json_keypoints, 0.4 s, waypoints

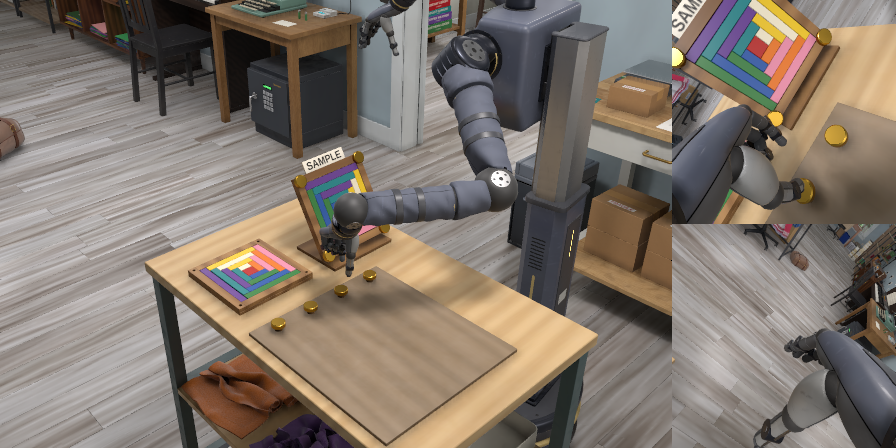R 438 54 391, 0 0 -100, 100 0 0, 96, tips 15 -12 123, 21 106 124, 4 106 125, -13 107 122, -28 104 102. L 121 586 77, 1 3 -100, -80 60 1, 29, tips 15 -17 124, 15 -78 125, 7 -43 74, -10 -40 66, -22 -39 59. Base. Camera -774 1639 992, 57 -65 -51, -76 -65 -2
{"right": {"points": [437.8, 54.0, 510.8, 379.8, 54.0, 390.9, 495.8, 54.0, 390.8], "thumb": [14.9, -12.0, 123.1], "index": [21.1, 105.6, 124.2], "middle": [3.9, 106.3, 125.3], "ring": [-12.6, 106.7, 121.6], "little": [-28.2, 104.3, 102.2]}, "left": {"points": [119.3, 582.4, 196.7, 100.9, 600.1, 76.9, 140.1, 571.0, 76.5], "thumb": [15.4, -16.7, 124.1], "index": [14.8, -77.5, 125.4], "middle": [6.6, -43.4, 73.7], "ring": [-9.9, -39.8, 66.0], "little": [-21.5, -38.9, 59.3]}, "base": [0.0, 0.0, 0.000]}

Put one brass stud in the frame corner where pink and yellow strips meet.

{"right": {"points": [437.7, 53.9, 510.9, 379.6, 53.8, 390.9, 495.6, 53.8, 390.9]}, "left": {"points": [97.4, 531.7, 182.5, 87.1, 554.0, 62.6, 109.5, 510.7, 62.5], "thumb": [15.5, -16.8, 124.1], "middle": [6.6, -43.3, 73.3], "ring": [-9.9, -39.7, 65.7], "little": [-21.3, -38.9, 59.4]}, "base": [0.0, 0.1, 0.000]}
